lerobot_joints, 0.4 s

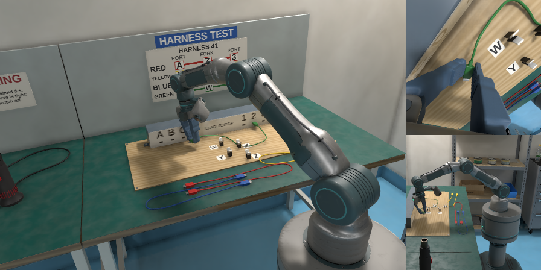R joints -17 50 60 -2 80 -97, 663 186 48, -17 -9 -98, -89 -41 19, 17. Torso joints 35. Base. Camera -435 517 679, 84 -28 -47, -35 -94 -7
{"j1.pos": -17.1, "j2.pos": 50.4, "j3.pos": 60.1, "j4.pos": -1.8, "j5.pos": 80.2, "j6.pos": -96.9, "grip.pos": 19, "t1.pos": 34.5, "forward.pos": 0.0, "left.pos": 0.0, "turn_left.pos": 0.0}

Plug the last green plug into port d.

{"j1.pos": -23.0, "j2.pos": 51.8, "j3.pos": 53.0, "j4.pos": -7.2, "j5.pos": 90.9, "j6.pos": -77.8, "grip.pos": 14, "t1.pos": 34.5, "forward.pos": 0.2, "left.pos": 0.1, "turn_left.pos": 0.0}
